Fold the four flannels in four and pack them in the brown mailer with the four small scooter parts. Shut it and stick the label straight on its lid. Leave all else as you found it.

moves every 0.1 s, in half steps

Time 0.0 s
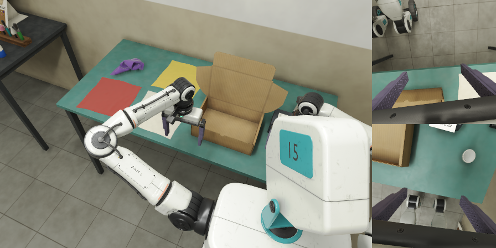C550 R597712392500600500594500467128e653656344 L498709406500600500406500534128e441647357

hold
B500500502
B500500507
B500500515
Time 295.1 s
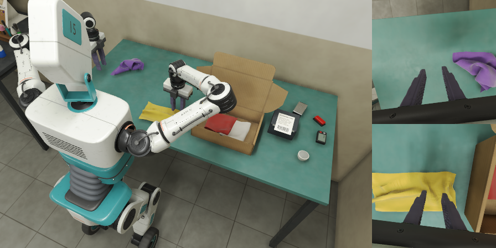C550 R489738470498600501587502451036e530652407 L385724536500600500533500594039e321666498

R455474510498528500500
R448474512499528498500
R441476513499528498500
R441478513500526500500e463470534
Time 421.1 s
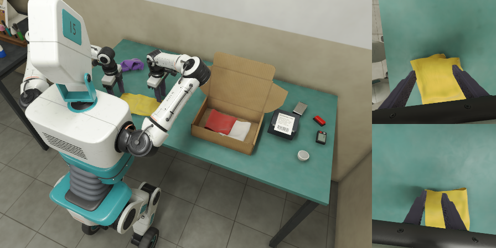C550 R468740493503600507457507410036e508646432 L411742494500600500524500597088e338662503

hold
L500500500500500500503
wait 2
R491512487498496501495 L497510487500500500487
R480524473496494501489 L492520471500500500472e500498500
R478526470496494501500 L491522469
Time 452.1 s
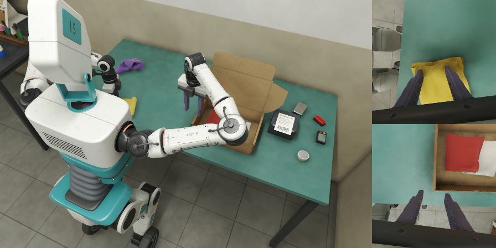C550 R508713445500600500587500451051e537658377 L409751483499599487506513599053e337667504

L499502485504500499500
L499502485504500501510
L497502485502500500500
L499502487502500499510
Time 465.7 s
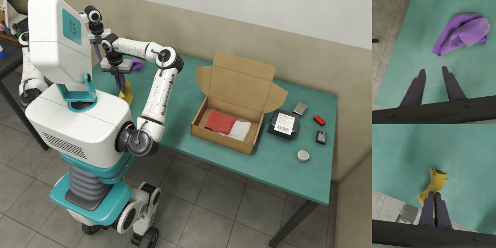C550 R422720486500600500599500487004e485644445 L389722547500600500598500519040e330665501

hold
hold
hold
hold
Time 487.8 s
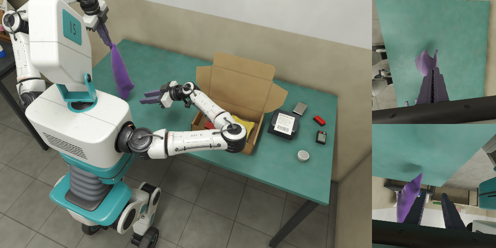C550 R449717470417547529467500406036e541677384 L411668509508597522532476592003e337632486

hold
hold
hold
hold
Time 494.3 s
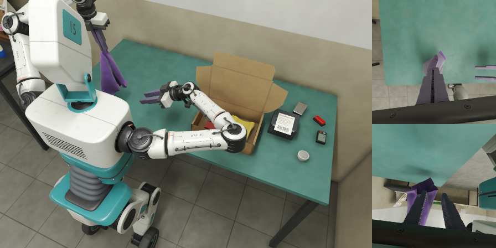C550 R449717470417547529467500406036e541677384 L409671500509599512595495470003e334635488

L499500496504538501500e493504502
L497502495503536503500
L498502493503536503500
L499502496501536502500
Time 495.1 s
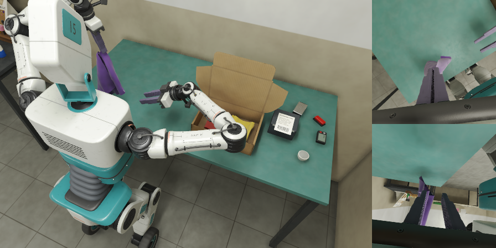C550 R449717470417547529467500406036e541677384 L408672498511599511565501424003e333639490

L501500496501538502500
L499502498503536503500
L499500498503536503500
L499500498503536503500
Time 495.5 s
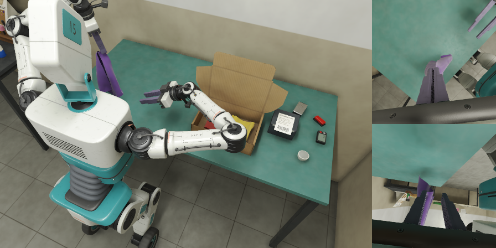C550 R449717470417547529467500406036e541677384 L408672498512599509540504409003e334641492

L500500500503534503500e501504502
L500500500501522502500
hold
hold
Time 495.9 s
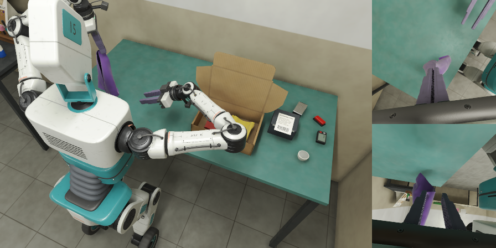C550 R449717470417547529467500406036e541677384 L408672497512599508524505403003e334641492

hold
hold
hold
hold
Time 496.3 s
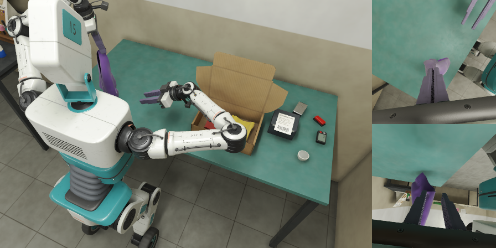C550 R449717470417547529467500406036e541677384 L408672497512599508525505403003e334641492

hold
hold
hold
hold
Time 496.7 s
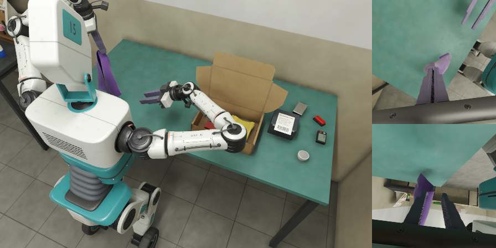C550 R449717470417547529467500406036e541677384 L408672497512599508525505403003e334641492

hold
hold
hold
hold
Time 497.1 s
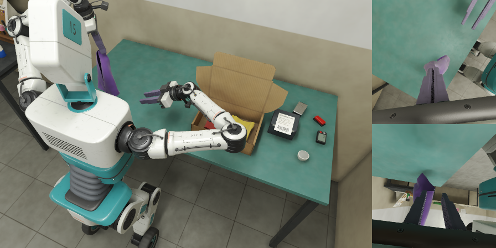C550 R449717470417547529467500406036e541677384 L408672497512599508525505403003e334641492

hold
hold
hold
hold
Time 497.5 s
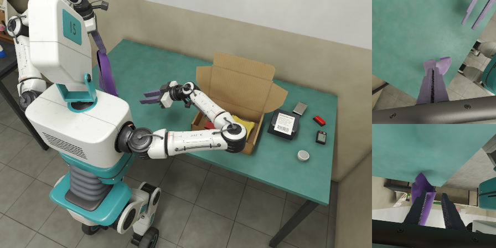C550 R449717470417547529467500406036e541677384 L408672497512599508525505403003e334641492

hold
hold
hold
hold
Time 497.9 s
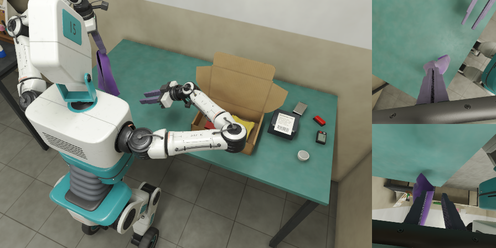C550 R449717470417547529467500406036e541677384 L408672497512599508525505403003e334641492

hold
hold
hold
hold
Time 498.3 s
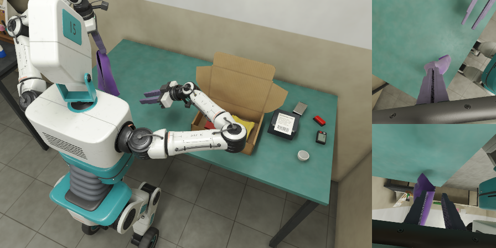C550 R449717470417547529467500406036e541677384 L408672497512599508525505403003e334641492

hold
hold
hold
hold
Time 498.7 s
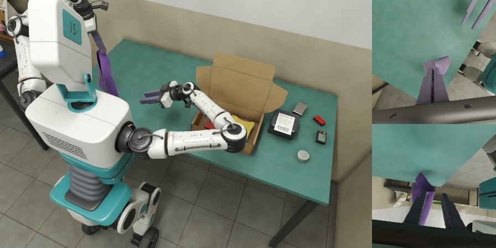C550 R449717470417547529467500406036e541677384 L408672497512599508525505403003e334641492

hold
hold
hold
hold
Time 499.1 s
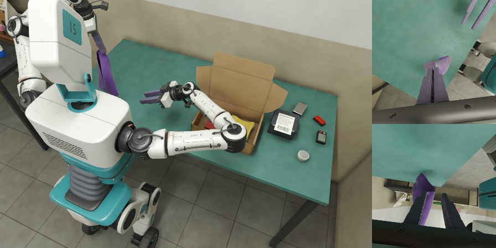C550 R449717470417547529467500406036e541677384 L408672497512599508525505403003e334641492

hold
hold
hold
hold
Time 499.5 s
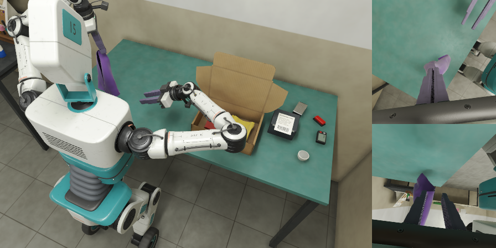C550 R449717470417547529467500406036e541677384 L408672497512599508525505403003e334641492

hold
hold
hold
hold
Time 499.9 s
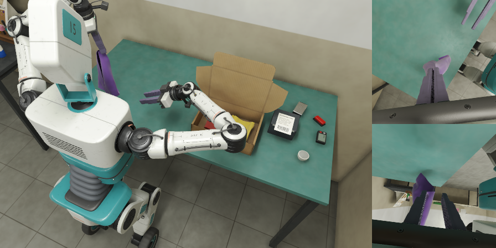C550 R449717470417547529467500406036e541677384 L408672497512599508525505403003e334641492

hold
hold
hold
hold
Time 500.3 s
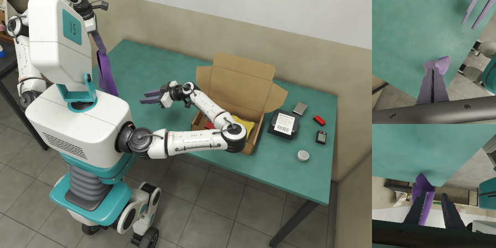C550 R449717470417547529467500406036e541677384 L408672497512599508525505403003e334641492

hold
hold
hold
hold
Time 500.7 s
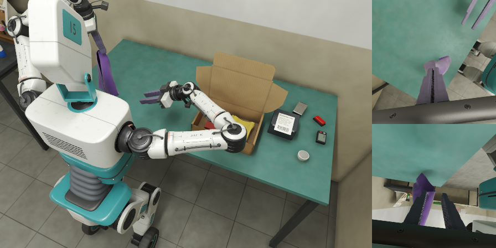C550 R449717470417547529467500406036e541677384 L408672497512599508525505403003e334641492

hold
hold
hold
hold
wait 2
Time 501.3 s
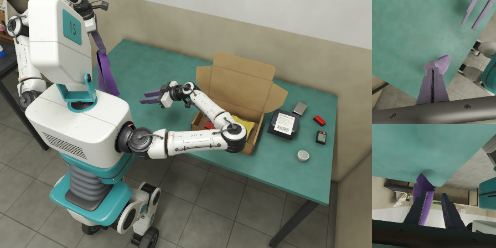C550 R449717470417547529467500406036e541677384 L408672497512599508525505403003e334641492

L495502503492494498500
L489502504482490496500
L486502505479488495500
L487500503478488497500
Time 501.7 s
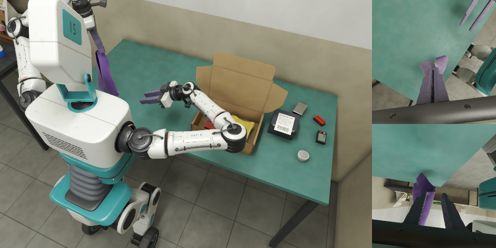C550 R449717470417547529467500406036e541677384 L406672498514599499531495405003e332644493

L489500502480488497500
L489500504480488497500
L489500504480488497500
L491500502479488495500
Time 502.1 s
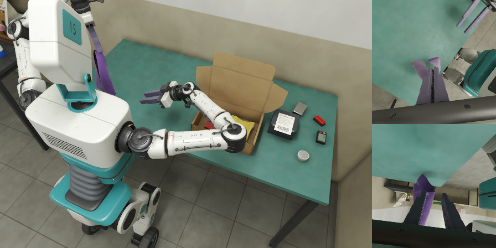C550 R449717470417547529467500406036e541677384 L404672499517597485539479410003e330647494

L494500501479488495500e487510501
L494498501480488497500
L496498501480488497500
L498498500479488495500
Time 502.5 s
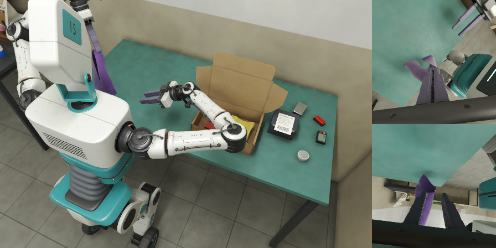C550 R449717470417547529467500406036e541677384 L402672499522593472546465419003e328649495

L499498498479486495500
L499498496482488498500
L500498498488494499500
L500500500496498499500
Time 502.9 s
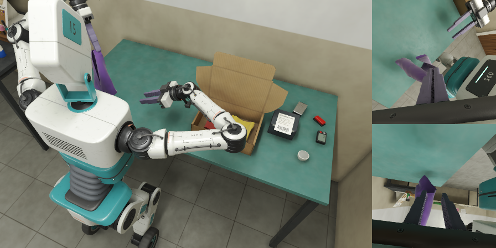C550 R449717470417547529467500406036e541677384 L402672498527588462551453428003e327652496

hold
hold
hold
hold
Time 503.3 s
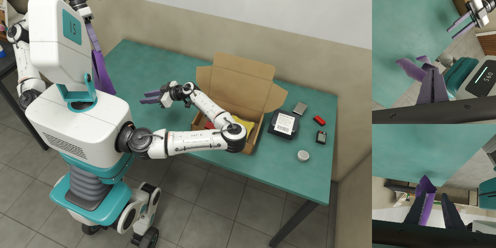C550 R449717470417547529467500406036e541677384 L402672498527588462551453428003e327652496

hold
hold
hold
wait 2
L508500502500486502500
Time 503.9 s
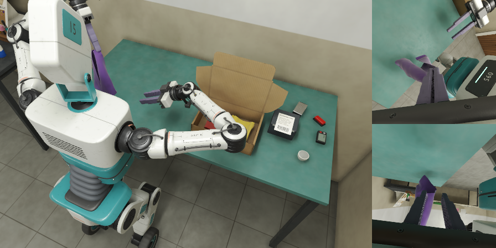C550 R449717470417547529467500406036e541677384 L402672498527588462551453428003e327652496

L514500503500472502500
L514498503500468502500e484492490
L514498503501468502500e484490488
L514498503501468502500e484490488
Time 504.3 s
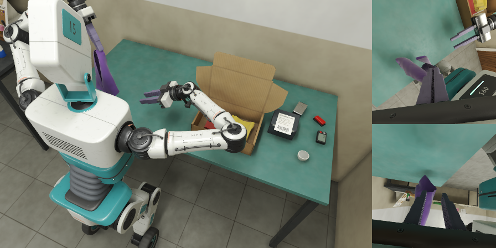C550 R449717470417547529467500406036e541677384 L405671499533589469567454441003e324651494

L514500503501468502500
L511498505500468502500
L512498503500468502500
L511498505501468502500
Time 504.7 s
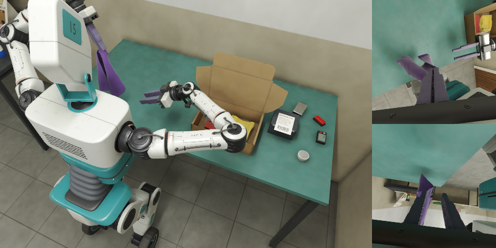C550 R449717470417547529467500406036e541677384 L408671500538590478580456459003e322649492

L511500505501468502500
L509500504500468502500
L507498504501468502500e493486488
L507498504501468502500e493484486
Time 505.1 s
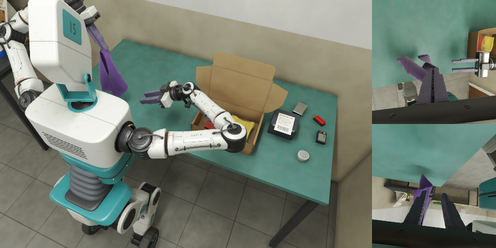C550 R449717470417547529467500406036e541677384 L410671501540591488588458479003e320647490

L507498504501468502500e496486489
L507500504500470502500e498486491
L505500503500470502500
L503500505501468502500
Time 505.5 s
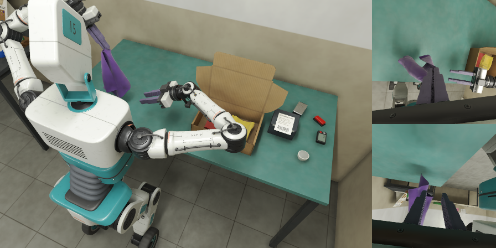C550 R449717470417547529467500406036e541677384 L411671502540591498591460501003e319644488

L503500505501468502500
L503500503501468504500
L501500502499468504500
L499500504501468502500
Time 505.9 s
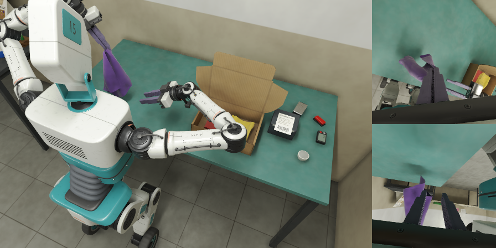C550 R449717470417547529467500406036e541677384 L412671502537592509589462523003e320641486

L499500504501470502500
L500500502500482502500e502486490
hold
hold
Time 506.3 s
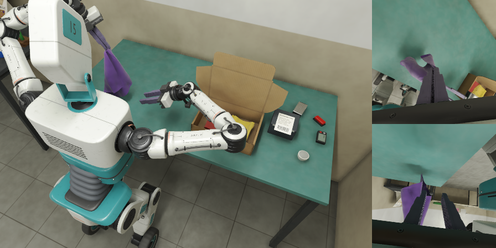C550 R449717470417547529467500406036e541677384 L412671503534593514586463536003e320639485

hold
hold
hold
hold
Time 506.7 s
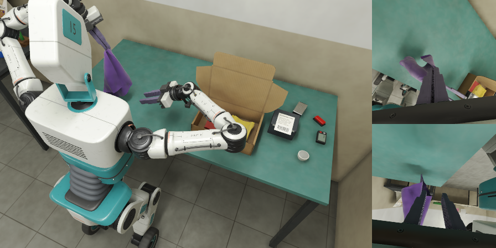C550 R449717470417547529467500406036e541677384 L412671503535593514586463535003e320639485

hold
hold
hold
hold
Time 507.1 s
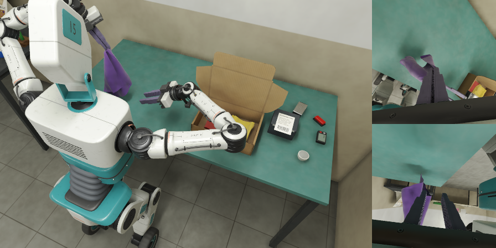C550 R449717470417547529467500406036e541677384 L412671503535593514586463535003e320639485

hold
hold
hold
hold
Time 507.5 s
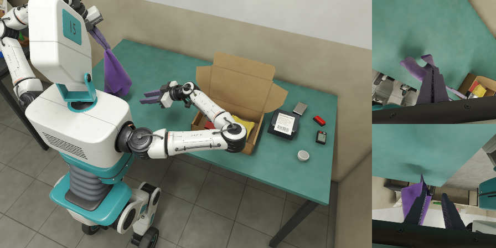C550 R449717470417547529467500406036e541677384 L412671503535593514586463535003e320639485

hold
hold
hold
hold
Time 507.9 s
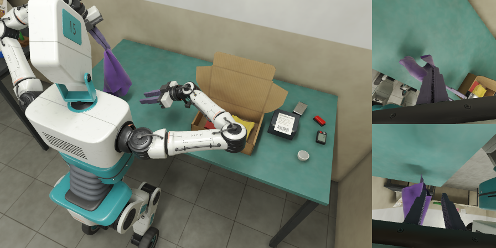C550 R449717470417547529467500406036e541677384 L412671503535593514586463535003e320639485

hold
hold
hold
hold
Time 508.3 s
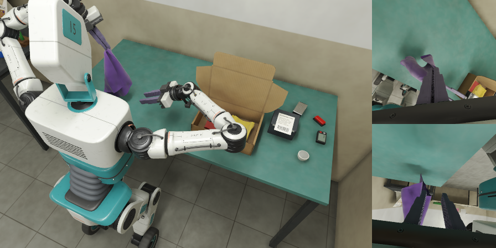C550 R449717470417547529467500406036e541677384 L412671503535593514586463535003e320639485

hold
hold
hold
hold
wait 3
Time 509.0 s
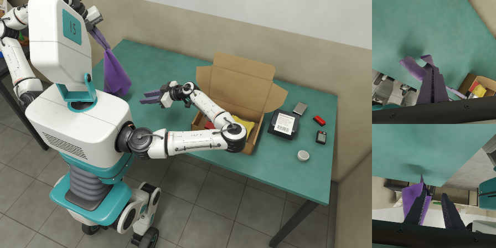C550 R449717470417547529467500406036e541677384 L412671503535593514586463535003e320639485

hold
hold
L477500517500506502500
L455500534500512502500
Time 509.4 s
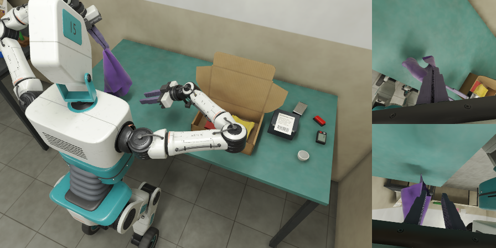C550 R449717470417547529467500406036e541677384 L409671505534593513587463532003e319640485

L449502539500514502500
L455502534499516504500
L464500529499516506500
L470502524499514506500e494504499
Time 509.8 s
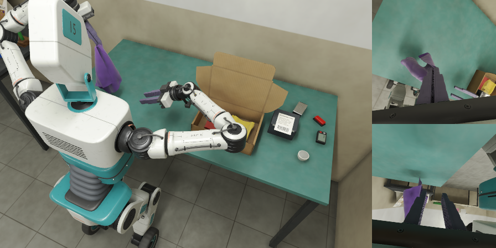C550 R449717470417547529467500406036e541677384 L399671512533594508591466522003e315645486

L473502518501514504500
L478500515501516504500
L485502511499516504500
L493504504499516504500
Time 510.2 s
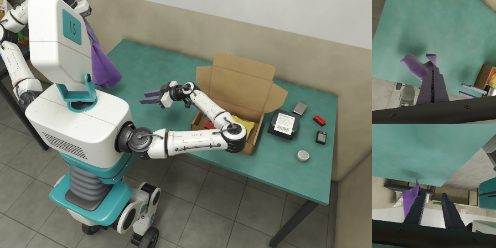C550 R449717470417547529467500406036e541677384 L395672515531595504594469511003e315646486

L500506500501514504500
L505510495501512504500
L513514489499510504500
L518520484500510502500
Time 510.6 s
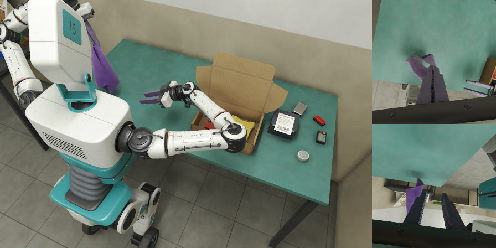C550 R449717470417547529467500406036e541677384 L397674514529596501596471503003e317646488

L523522483500512502500
L523522481500512502500
L524522479499512504500
L524520479499510504500
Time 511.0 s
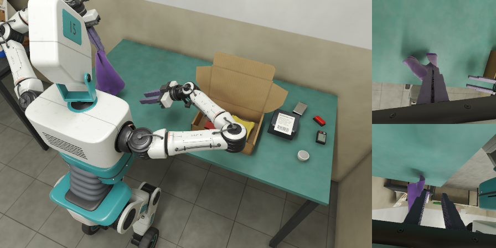C550 R449717470417547529467500406036e541677384 L402679509526597498596474494003e319647489

L525516479500506502500e512492501
L527514480
L528512476
L531512474
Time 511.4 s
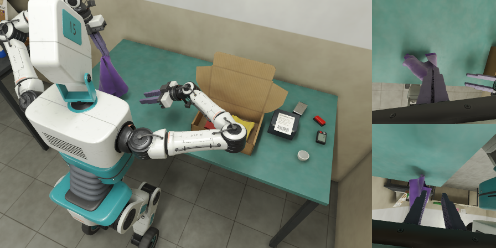C550 R449717470417547529467500406036e541677384 L408682505525597498596474493003e322645490

L531510474
L533510473
L531510472
L529510474e516488500
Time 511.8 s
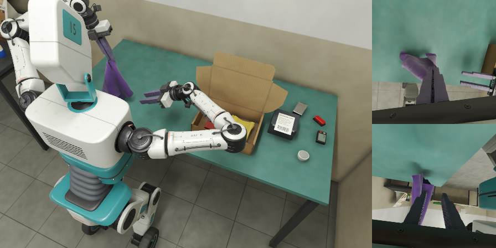C550 R449717470417547529467500406036e541677384 L415685499526597498596474493003e327644491

L526508477
L521506482
L515504487
L510502492
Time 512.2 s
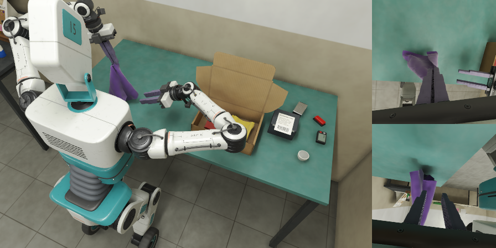C550 R449717470417547529467500406036e541677384 L419686495526597498596474493003e330642491

hold
hold
L500500500
hold
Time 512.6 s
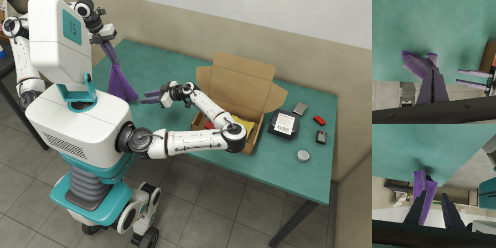C550 R449717470417547529467500406036e541677384 L419686495526597498596474493003e330642491

hold
hold
hold
hold
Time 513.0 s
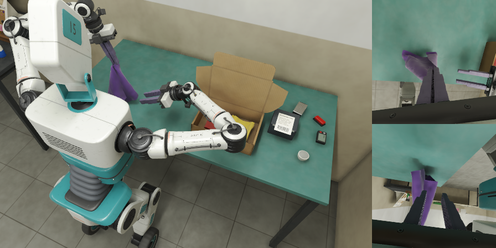C550 R449717470417547529467500406036e541677384 L419686495526597498596474493003e330642491

hold
hold
hold
hold
